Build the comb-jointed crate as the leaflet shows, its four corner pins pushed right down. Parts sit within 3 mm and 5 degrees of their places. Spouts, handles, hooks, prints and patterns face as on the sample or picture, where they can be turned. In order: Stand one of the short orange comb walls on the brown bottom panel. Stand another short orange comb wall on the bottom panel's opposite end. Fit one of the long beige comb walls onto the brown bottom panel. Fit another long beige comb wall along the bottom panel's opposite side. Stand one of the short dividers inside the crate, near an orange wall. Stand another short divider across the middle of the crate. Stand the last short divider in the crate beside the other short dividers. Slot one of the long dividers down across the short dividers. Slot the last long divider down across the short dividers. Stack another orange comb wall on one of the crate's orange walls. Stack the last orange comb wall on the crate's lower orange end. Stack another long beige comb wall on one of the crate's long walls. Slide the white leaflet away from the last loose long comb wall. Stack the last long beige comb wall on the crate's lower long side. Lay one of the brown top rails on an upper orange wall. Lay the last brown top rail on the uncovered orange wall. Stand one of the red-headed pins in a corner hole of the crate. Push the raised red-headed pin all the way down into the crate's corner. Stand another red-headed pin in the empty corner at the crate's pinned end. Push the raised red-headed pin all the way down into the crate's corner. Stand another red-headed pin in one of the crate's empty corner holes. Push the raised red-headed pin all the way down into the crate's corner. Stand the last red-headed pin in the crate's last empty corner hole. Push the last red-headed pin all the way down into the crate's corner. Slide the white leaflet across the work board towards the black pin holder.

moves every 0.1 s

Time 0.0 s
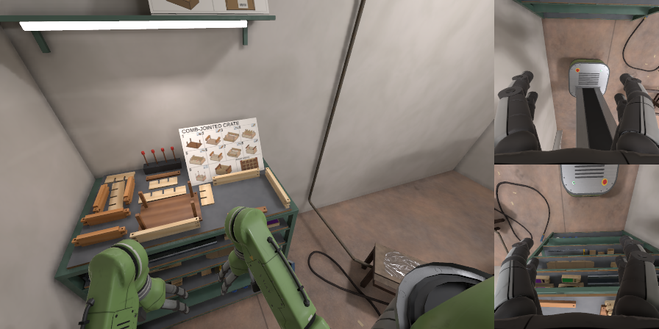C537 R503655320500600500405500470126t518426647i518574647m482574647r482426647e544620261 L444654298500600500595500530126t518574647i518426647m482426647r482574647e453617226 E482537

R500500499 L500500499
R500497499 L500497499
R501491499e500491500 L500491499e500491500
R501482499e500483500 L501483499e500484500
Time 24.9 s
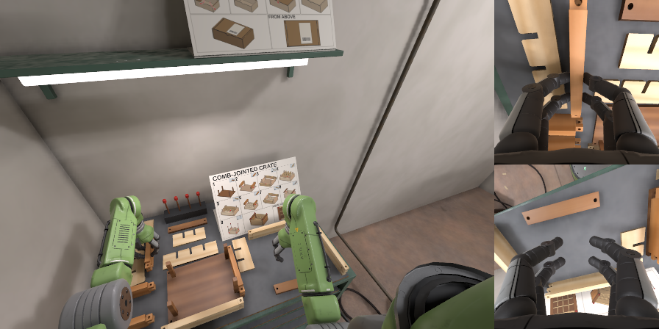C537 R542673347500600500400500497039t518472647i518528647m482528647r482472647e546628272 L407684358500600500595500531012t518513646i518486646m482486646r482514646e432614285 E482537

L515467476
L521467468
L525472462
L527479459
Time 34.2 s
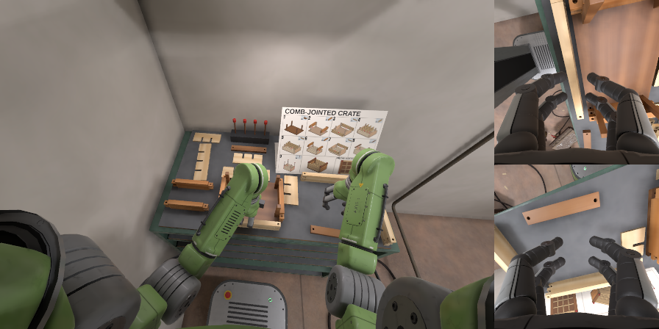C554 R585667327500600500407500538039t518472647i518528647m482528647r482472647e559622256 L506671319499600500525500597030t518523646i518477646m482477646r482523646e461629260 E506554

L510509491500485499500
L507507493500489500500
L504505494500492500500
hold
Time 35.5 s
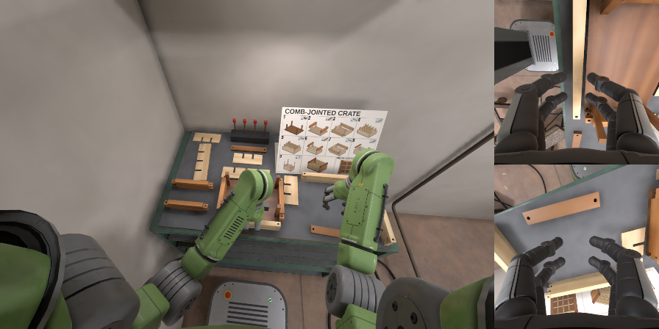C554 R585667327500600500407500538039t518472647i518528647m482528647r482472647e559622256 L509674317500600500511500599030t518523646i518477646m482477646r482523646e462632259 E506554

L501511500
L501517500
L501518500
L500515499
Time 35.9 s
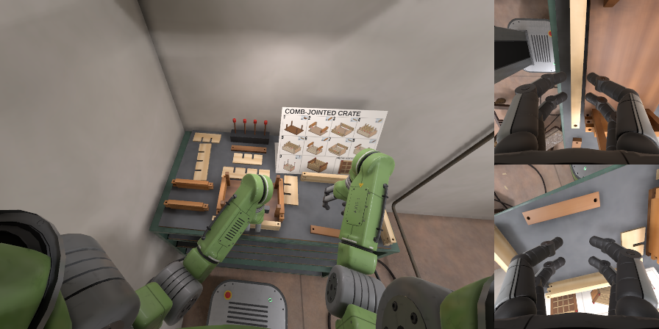C554 R585667327500600500407500538039t518472647i518528647m482528647r482472647e559622256 L510681317499600500511500599030t518523646i518477646m482477646r482523646e462634259 E506554

L499511499500500499500
L499506499
hold
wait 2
Lt500495500i500505500m500504500r500496500
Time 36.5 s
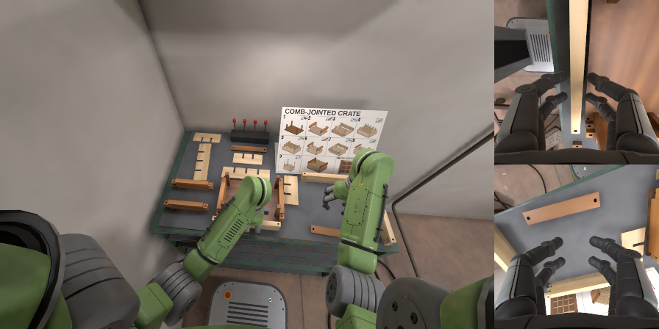C554 R585667327500600500407500538039t518472647i518528647m482528647r482472647e559622256 L509684317500600500511500599030t518523646i518477646m482477646r482523646e461636259 E506554

hold
Lt500495500i500505500m500504500r500496500
Lt500495500i500505500m500504500r500496500
Lt500495500i500505500m500504500r500496500
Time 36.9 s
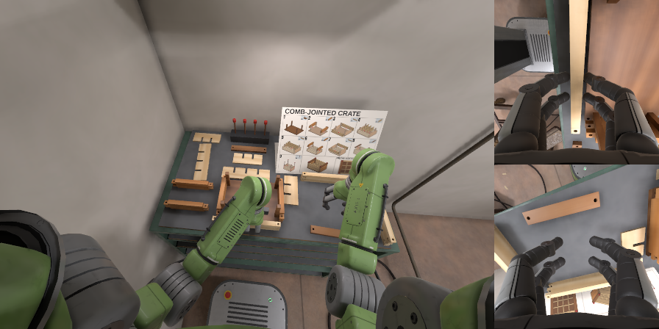C554 R585667327500600500407500538039t518472647i518528647m482528647r482472647e559622256 L509684317500600500511500599020t518517646i518482646m482481646r482519646e461636259 E506554

Lt500495500i500505500m500504500r500496500
Lt500501500i500500499m500504500r500496500
Li500500499m500499500r500495500
Lt500493498i500509497m500507498r500494498
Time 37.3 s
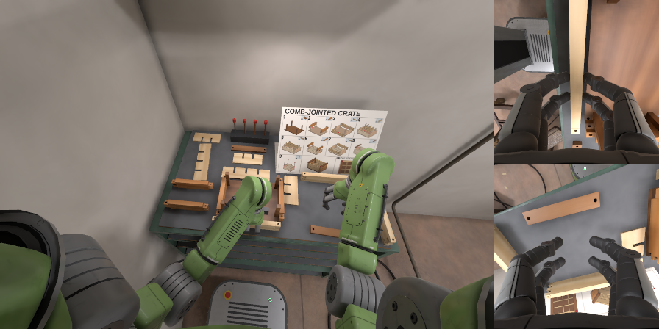C554 R585667327500600500407500538039t518472647i518528647m482528647r482472647e559622256 L509684317500600500511500599017t518516647i518483646m482483647r482515647e461635259 E506554

Lt500484494i500521492m500519492r500482492
Lt500478489i500531484m500530484r500471484
Lt500477488i500533482m500531482r500470482
Lm500530483r500470483
Lm500530484r500471484
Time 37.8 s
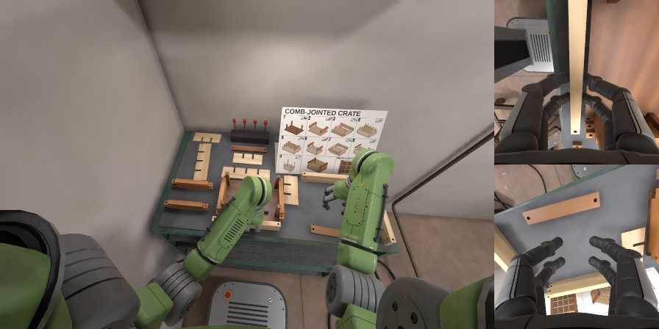C554 R585667327500600500407500538039t518472647i518528647m482528647r482472647e559622256 L509684317500600500511500599012t518513646i518485646m482486646r482513646e461636259 E506554

hold
hold
L500494499
L500487499
L499476499
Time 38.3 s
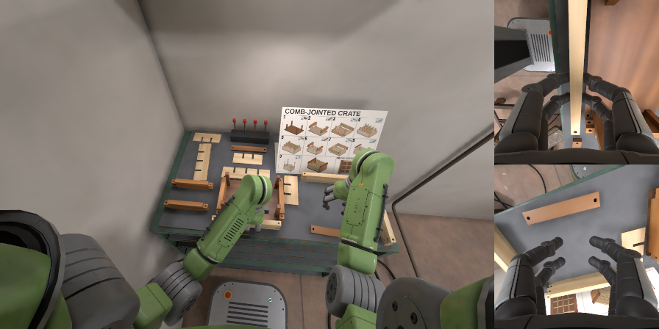C554 R585667327500600500407500538039t518472647i518528647m482528647r482472647e559622256 L510680317500600500511500599012t518513646i518485646m482486646r482513646e461635259 E506554

L499468500500499500500
L498467503500497500500
L496472506500496501500
L495484507500495501500e503487505
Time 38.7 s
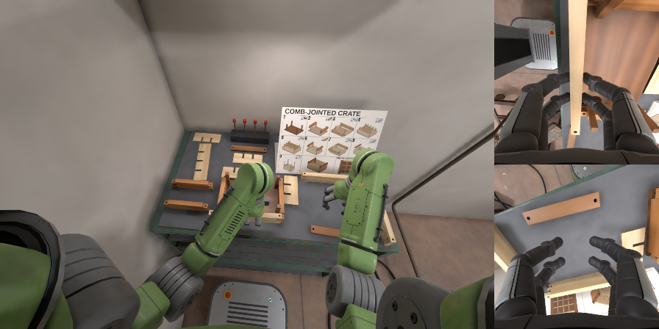C554 R585667327500600500407500538039t518472647i518528647m482528647r482472647e559622256 L509668319500600500506500600012t518513646i518485646m482486646r482513646e463629261 E506554

Re500499500 L495496506500495501500e501492503
L496501503e500498501
Le500501501
hold
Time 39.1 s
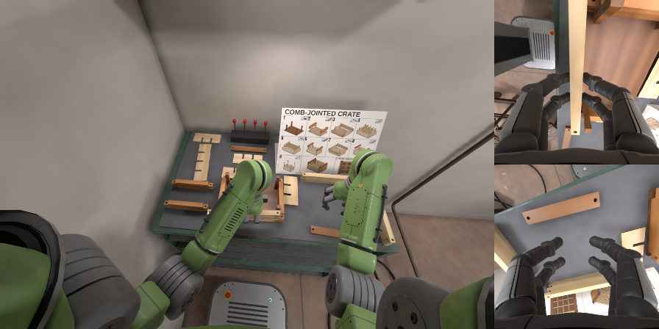C554 R585668327500600500407500538039t518472647i518528647m482528647r482472647e559623256 L507669321499600500503500600012t518513646i518485646m482486646r482513646e463628262 E506554

L500499499
hold
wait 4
L499507499
L499514499499501501500
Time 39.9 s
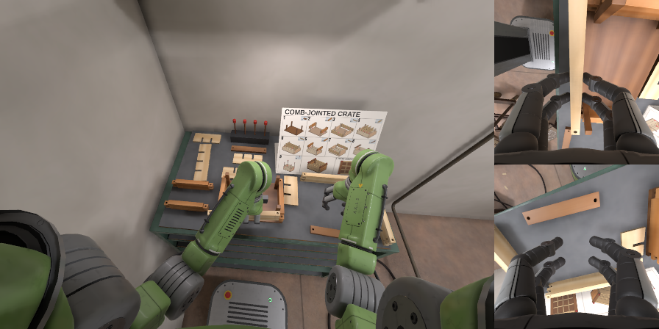C554 R585668327500600500407500538039t518472647i518528647m482528647r482472647e559623256 L507671321499600500503500600012t518513646i518485646m482486646r482513646e463629262 E506554

L499519499
L499521499
L499520499
L499516499
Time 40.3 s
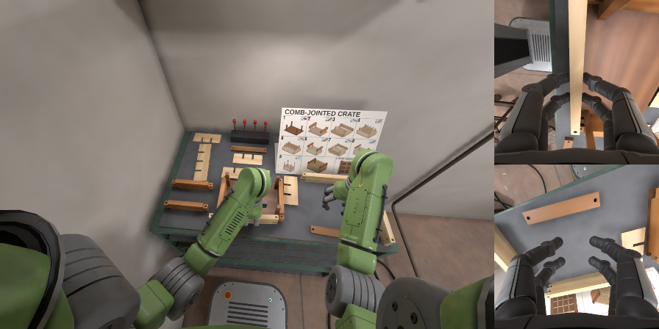C554 R585668327500600500407500538039t518472647i518528647m482528647r482472647e559623256 L507680321498600499504501600012t518513646i518485646m482486646r482513646e463633261 E506554

L500511499
L500507500
L501504500
L503501499r500472485
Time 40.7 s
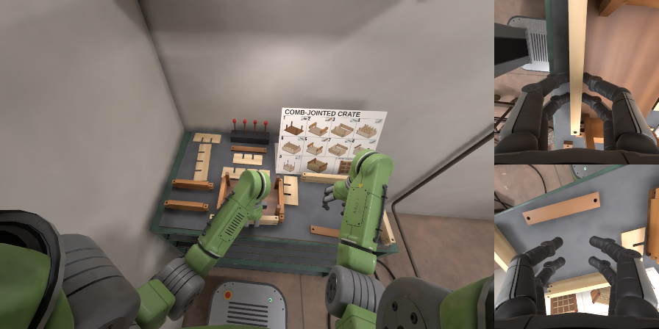C554 R585668327500600500407500538039t518472647i518528647m482528647r482472647e559623256 L508682321498600499504501600012t518513646i518485646m482486646r482513646e463634262 E506554

L507501498
L510501498500499500500
L512501498
L512501499500500499500
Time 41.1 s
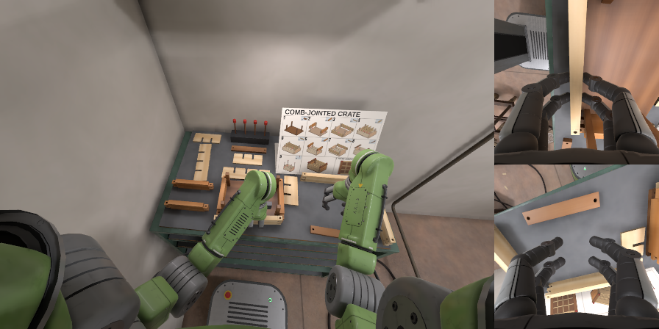C554 R585668327500600500407500538039t518472647i518528647m482528647r482472647e559623256 L512682321499600499503501600012t518513646i518485646m482486646r482513646e464634263 E506554

L508501500
L503501501
L500501502500501500500
L500501504500502500500
